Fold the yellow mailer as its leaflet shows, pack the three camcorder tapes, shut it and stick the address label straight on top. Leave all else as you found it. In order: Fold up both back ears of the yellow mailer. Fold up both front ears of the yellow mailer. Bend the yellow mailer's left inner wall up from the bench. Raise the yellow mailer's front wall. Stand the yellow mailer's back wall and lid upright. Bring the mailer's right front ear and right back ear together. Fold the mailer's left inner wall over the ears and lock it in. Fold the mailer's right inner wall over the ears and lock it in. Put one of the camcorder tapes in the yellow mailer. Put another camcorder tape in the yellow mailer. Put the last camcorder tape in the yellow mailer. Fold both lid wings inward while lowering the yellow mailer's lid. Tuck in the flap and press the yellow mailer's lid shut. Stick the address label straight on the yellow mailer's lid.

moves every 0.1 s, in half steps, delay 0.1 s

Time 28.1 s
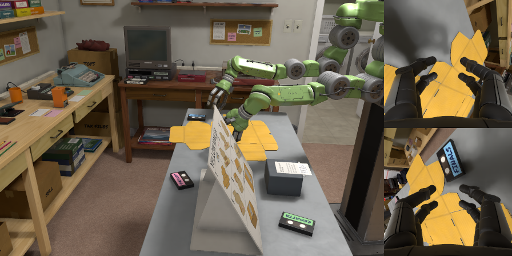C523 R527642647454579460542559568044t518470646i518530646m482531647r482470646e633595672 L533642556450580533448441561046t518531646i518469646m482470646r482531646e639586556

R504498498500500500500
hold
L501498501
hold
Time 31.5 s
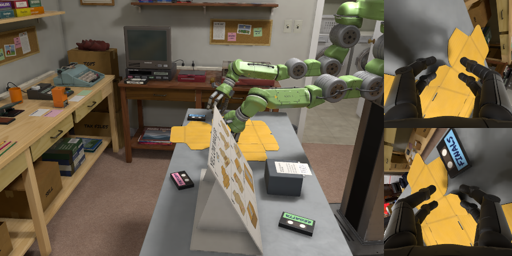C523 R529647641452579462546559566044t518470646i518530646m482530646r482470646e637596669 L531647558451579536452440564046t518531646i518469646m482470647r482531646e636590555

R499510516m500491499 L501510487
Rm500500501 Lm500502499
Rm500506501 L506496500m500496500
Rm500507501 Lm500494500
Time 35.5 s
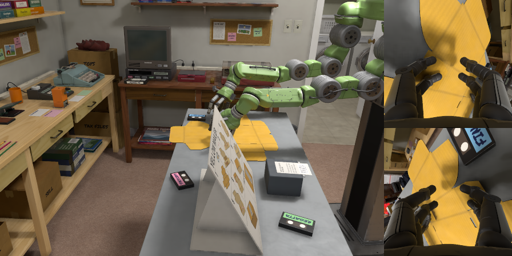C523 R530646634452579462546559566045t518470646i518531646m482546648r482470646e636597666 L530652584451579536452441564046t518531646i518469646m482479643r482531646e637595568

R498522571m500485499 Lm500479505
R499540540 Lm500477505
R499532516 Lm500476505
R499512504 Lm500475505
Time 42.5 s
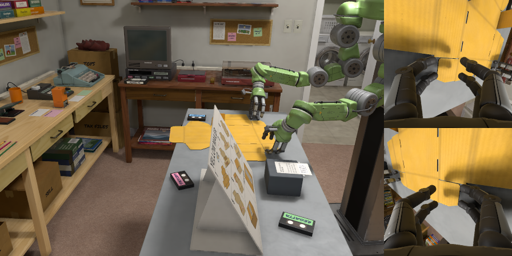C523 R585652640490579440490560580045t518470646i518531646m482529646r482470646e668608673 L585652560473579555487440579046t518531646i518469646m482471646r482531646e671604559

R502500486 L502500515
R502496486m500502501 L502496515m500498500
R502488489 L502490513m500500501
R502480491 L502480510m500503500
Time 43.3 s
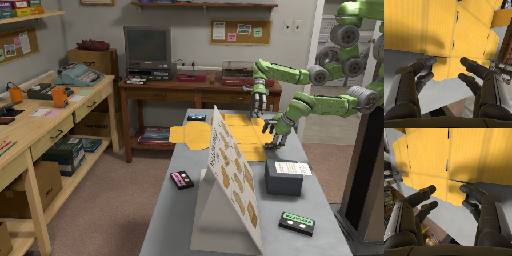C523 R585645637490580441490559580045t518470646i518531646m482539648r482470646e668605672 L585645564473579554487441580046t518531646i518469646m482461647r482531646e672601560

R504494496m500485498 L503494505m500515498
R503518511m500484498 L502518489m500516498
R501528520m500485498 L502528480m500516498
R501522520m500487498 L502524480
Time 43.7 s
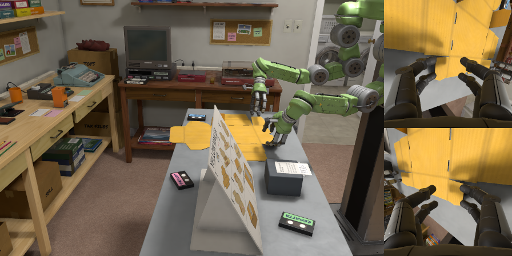C523 R585647639490580440490559580045t518470646i518531646m482530646r482470646e668605673 L585647562474579555487441580046t518531646i518469646m482471646r482531646e672602560

R502512513 L501512487m500509499
R503504505m500496499 Lm500504499
Rm500505501 Lm500494501
R503498503m500508501 Lm500492501
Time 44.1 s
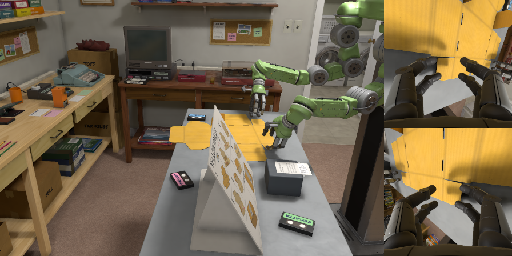C523 R585649640490579440490560580045t518470646i518531646m482523645r482470646e668606673 L585648560473579555487440579046t518531646i518469646m482478645r482531646e671602559

Rm500508501 Lm500492501
Rm500505501
hold
R503498503
hold
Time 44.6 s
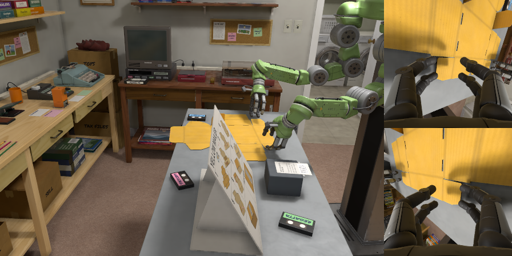C523 R585648640490579440490560580045t518470646i518531646m482530646r482470646e668606673 L585648560473579555487440579046t518531646i518469646m482470646r482531646e671602559

hold
hold
R501492493 L503514497499498499500
R499484480 L502526491
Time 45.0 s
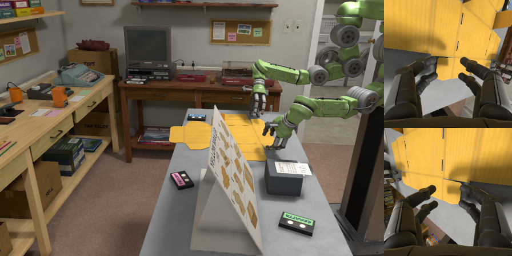C523 R585648640490579440490560580045t518470646i518531646m482531647r482470646e668606673 L585649560473579555486440579046t518531646i518469646m482470646r482531646e671603559

R500488446 L503520494
R502496411
R504506394e494512473 Le500498500
R506514398e491516474 Le503506500
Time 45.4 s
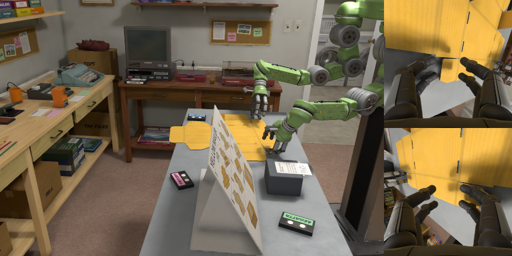C523 R585647624490579440490559580045t518470646i518531646m482531647r482470646e668606669 L585652559473579555486441579046t518531646i518469646m482470646r482531646e671603559

R505518429
R502520462 L500498506
R502528486 L502498513
R503532497 L502498518
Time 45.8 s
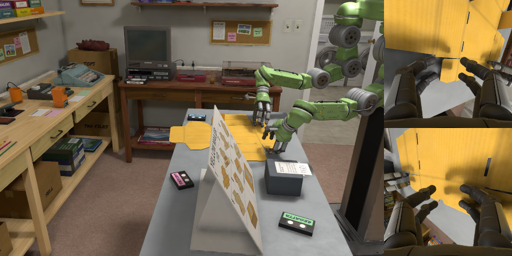C523 R585652613490579440490559580045t518470646i518531646m482529646r482470646e667609666 L585652560473579555486441579046t518531646i518469646m482470646r482531646e672604559

R503524503 L501494517
Rm500507502 L501488514
Ri500501501m500510503 L501478514m500503500
Rm500512504 L500468518m500505500
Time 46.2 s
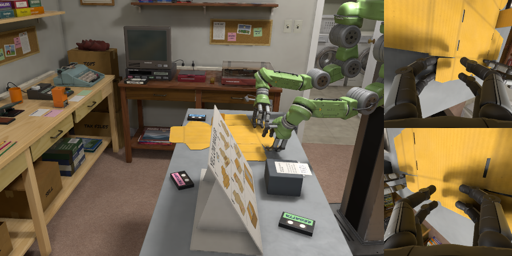C523 R585653613489580440490559580044t518470646i518529646m482523644r482470646e667609666 L585649563473580554486441580046t518531646i518469646m482465647r482531646e672603560

Rm500513504 L500464527m500506500
Ri500502501m500515504e503504500 L499466537m500507500e508498512
Rm500516504 L498472541m500507500
Ri500502501m500518505 L500480545
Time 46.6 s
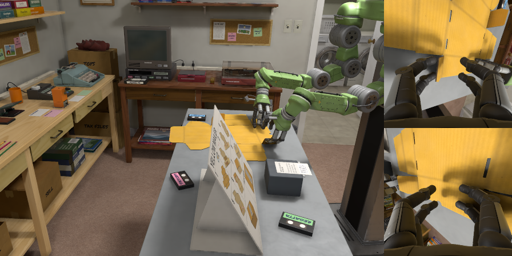C523 R585653613489579440490559580044t518470646i518530647m482523644r482470646e667609666 L585642570473580554486441580046t518531646i518469646m482469647r482531646e673602563

R504516498499500499500m500519505 L498486547
Rm500520504 L500492548
Ri500502500m500522504 L499500550
Rm500523504 L499508550m500501499
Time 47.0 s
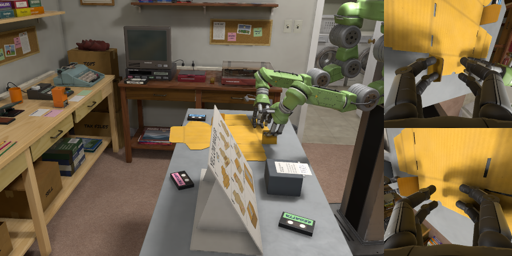C523 R585653613490580440490559580045t518470646i518530647m482524645r482470646e666608666 L585641581473580554486441579046t518531646i518469646m482472647r482531646e675602566

Rm500524504 L498518547m500501499
Rm500525504 L499528540m500500499
Rm500526503 L499536526
R504516498i500499500m500527503 L499538513m500499500
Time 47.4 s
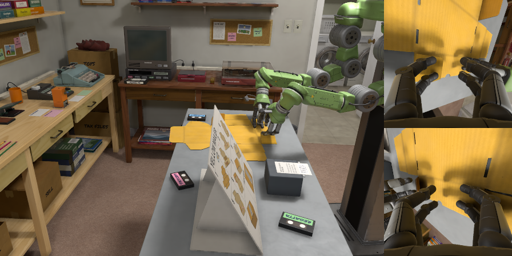C523 R585652613490580440490559580046t518470646i518532647m482525646r482470646e666608666 L585647588473579555486441579046t518531646i518469646m482473646r482531646e677604568

R504502498m500528503 L500536503
R506486503m500529502 L501532499m500497501
R504480517m500527501 L500524497
R502478537 L501520501m500492503
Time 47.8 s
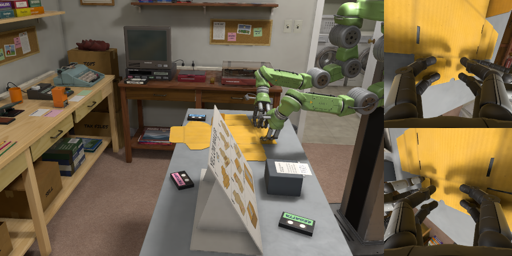C523 R585649613490579440490559580045t518470646i518531647m482541649r482470646e667607666 L585652588473579555486441579044t518531646i518471646m482478644r482531646e677606568

R500480569m500513499 L502518504m500488504
R496482598m500503499 Li500497501m500485504
R496490606m500484499 Lm500482505
R497502602m500479499 Lm500480505
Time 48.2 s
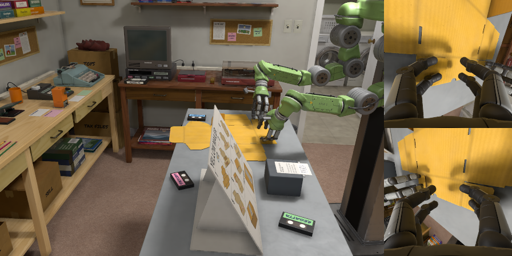C523 R585646631490579440490560580045t518470646i518531647m482549648r482470646e668605671 L585652588473580554486441580044t518531646i518472646m482479643r482531646e677606568

R497524572m500482499 Li500496501m500478505
R498542538m500490499 Li500496501m500476505
R499534516 Lm500475505
Li500496501m500473505
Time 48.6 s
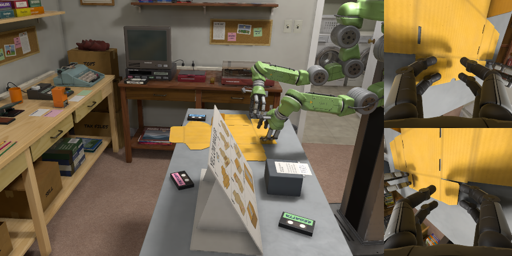C523 R585652642490579439490560580045t518470646i518531647m482532647r482470646e668607673 L585652588473580554486441580045t518531646i518470646m482478644r482531646e677606568

L502518504501500501500m500472505
Li500496501m500470504
Lm500469504
Li500497501m500467504
R496502499 Lm500467504
Lm500466503
Lm500466503
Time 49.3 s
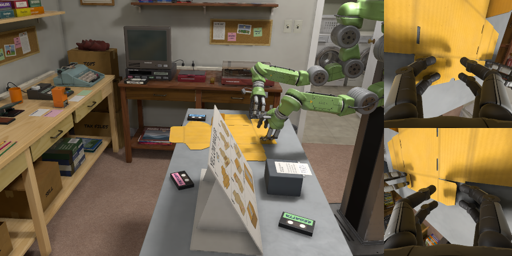C523 R585652642490579440490560580045t518470646i518531647m482531647r482470646e667607673 L585651588473580554486441580047t518531646i518468647m482476645r482531646e677606568

Li500499500m500465502
Lm500464502
Lm500463502
R497502497 Lm500463502
R496502496 Lm500462501
R497502492 L501524501i500501500m500461501
R498502487
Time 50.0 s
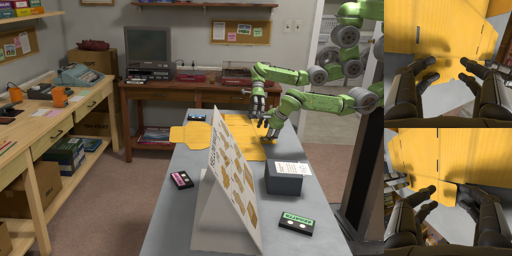C523 R585652641490579440490559580045t518470646i518531647m482531647r482470646e667607673 L584651588473580554486441580047t518531646i518468647m482475645r482531646e677606568

R499500483 Lm500460501
R498496485
R498486485 Lm500460501
R498470482m500498500 Lm500459500
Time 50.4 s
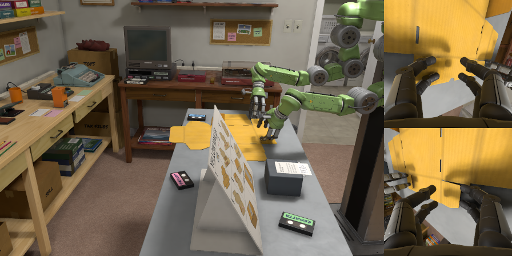C523 R585651639490579440490559580047t518470646i518533647m482533647r482470646e667606672 L584651588473580554486441580046t518531646i518469647m482474645r482531646e676606568

R499462475
R499464465i500497499m500495499
R499470456499498499500i500496499
R500480449m500495499
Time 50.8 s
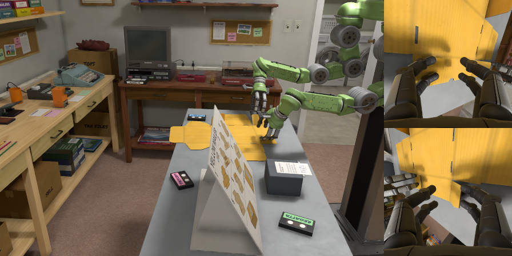C523 R585643633490580440490559580045t518470646i518531646m482531646r482470646e667603671 L584651589473580554486441580046t518531646i518469647m482473644r482531646e676606568

R500488446m500497500
R498490445m500500501 Li500501500m500460501
R499496448i500498501m500501501 Lm500459501
R500504449i500499501
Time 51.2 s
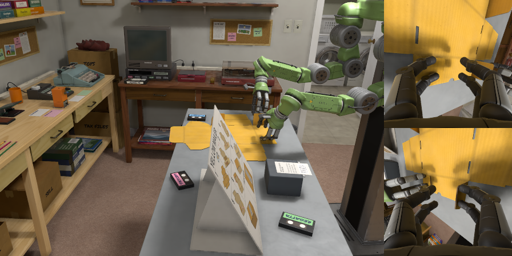C523 R585641622490579440490559580044t518470646i518530646m482530647r482470646e666603668 L584651589473580554485441579046t518531646i518469647m482474644r482531646e676606568

R499516451i500500501m500501500
R497526455i500501500
R499532465
R500536479i500501500m500499500
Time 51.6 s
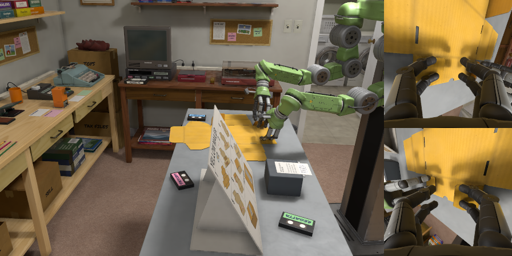C523 R585646613491579440490559580044t518470646i518530647m482531647r482470646e665604666 L584651589473580554485441579046t518531646i518469647m482474644r482531646e676606568

R498538490
R497538497
R499530501
R500526500
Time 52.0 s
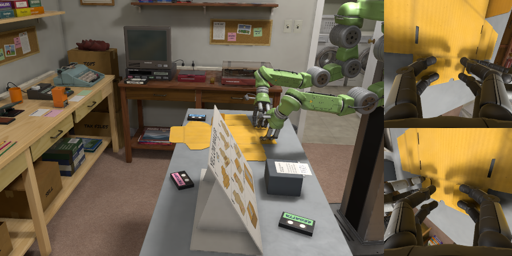C523 R585651613490579440490560580044t518470646i518530647m482525645r482470646e666606666 L584651589473580554486441579046t518531646i518469647m482474644r482531646e676606568

R501512496m500507502 L503514500
R501490493i500503500m500510503 L501494501
R500466497m500512503 L503474497
R499444510m500511502 L504454487
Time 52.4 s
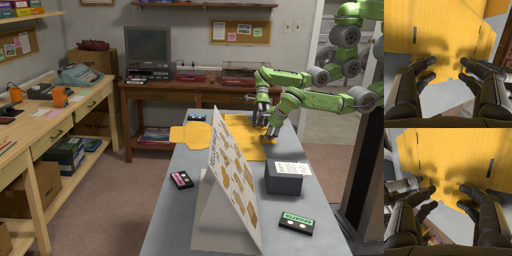C523 R584647613491579440490559580045t518470646i518531646m482532647r482470646e666605666 L584647588473580554485441580046t518531646i518469647m482447648r482531646e677604568

R501434525m500507501 L506442473m500480498
R504432541 L506432457m500505500
R502446561500506500500m500497500 L505446440500496500500m500527501
R498468584501518499500m500495499 L501468423500490500500m500531501
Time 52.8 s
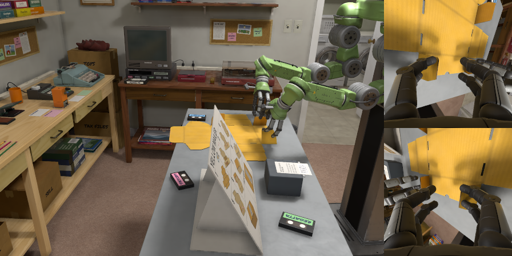C523 R584636621489579440492559580045t518470646i518531646m482536647r482470646e667600668 L585636580472579554485441579046t518531646i518470647m482445647r482531646e676599566

R485490591503526500500m500495499 L489490413500484500500m500524500
R467506588503528500500 L474504412500482500500
R452520581501530499500m500498500 L460516416497484500500
R443526575501530499500 L449526422497484500500
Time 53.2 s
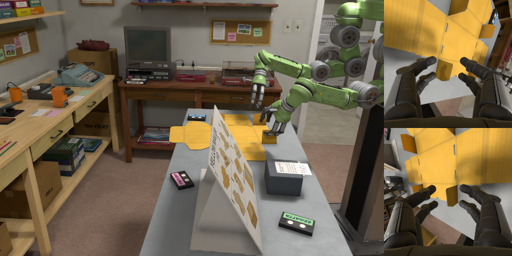C523 R576637642477580445511559580045t518470646i518531646m482531647r482470646e667600672 L578636559466579550475441577046t518531646i518470647m482468647r482531646e670597560

R439528571503530500500 L442528427499482501500
R437528570501530501500 L442528430499482501500
R439528571500530503500 L444526431499482501500
R439528571500530503500 L444526431499482501500
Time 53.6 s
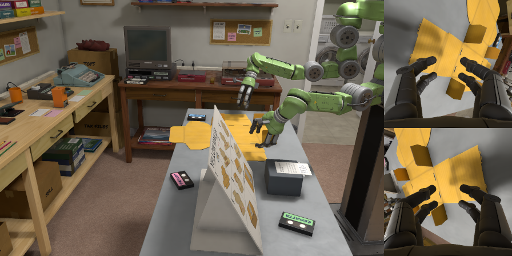C523 R564642655467580450526559577045t518470646i518531646m482530647r482470646e661601676 L566642546461579546466441573046t518531646i518470647m482469647r482531646e660597552

R444526563500528503500 L450526436499484501500
R453522552500524503500 L456522447499486501500
R471514536500516503500 L471514466497490503500
R488506516 L489504485
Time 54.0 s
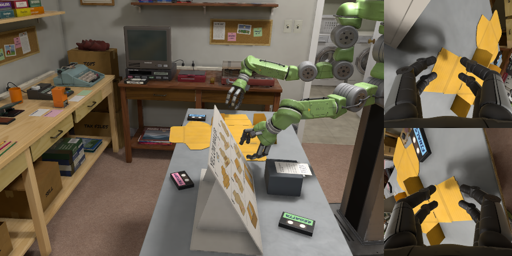C523 R553647667458579456538559571045t518470646i518531646m482530647r482470646e656602679 L556647534456579542460440570046t518531646i518470647m482469647r482531646e652595545

L501498499499498501500
hold
hold
hold
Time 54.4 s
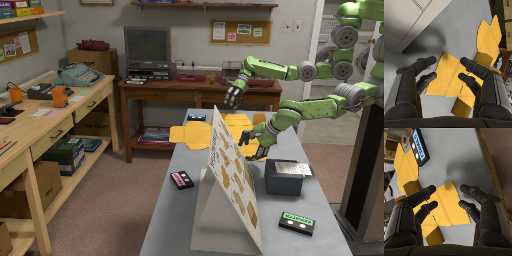C523 R553647667458579456538559571045t518470646i518531646m482530647r482470646e656602679 L557647534455579542460441570046t518531646i518470647m482469647r482531646e652595545

L499500501
L499500501
R504498501 L500500503
hold
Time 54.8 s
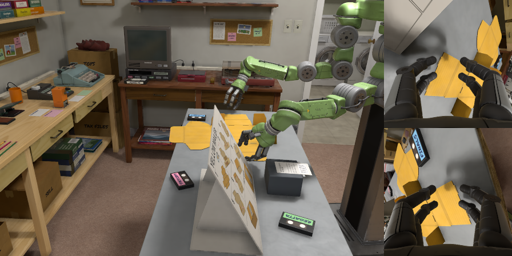C523 R553647667458579456538559571045t518470646i518531646m482530647r482470646e656602679 L556647534455579542460441570046t518531646i518470647m482469647r482531646e652595545

hold
hold
R503514497 L502516504
R504528496499500501500 L505530507
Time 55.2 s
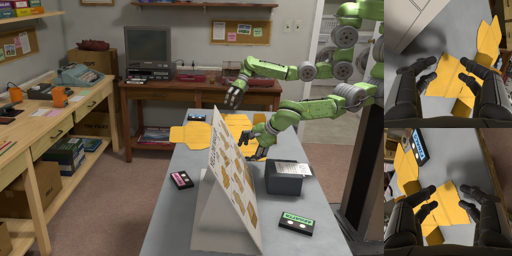C523 R554649666458579456538559571045t518470647i518531646m482530647r482470646e656603679 L556649534456579542460441570046t518531646i518470647m482469647r482531646e652596545

R504530496 L505530507
R501518496 L502518507
R502508491 L502508510
R504502487 L502504515
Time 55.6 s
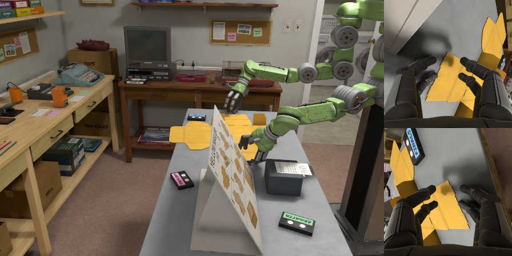C523 R554652665457579456537560571045t518470646i518531646m482529646r482470646e657604679 L556652536455579542460441570046t518531646i518470647m482471646r482531646e652598546

R503500484m500502500 L502500518
R501496484 L502498518
R502488486 L502488515
R505474488 L504476514m500504500
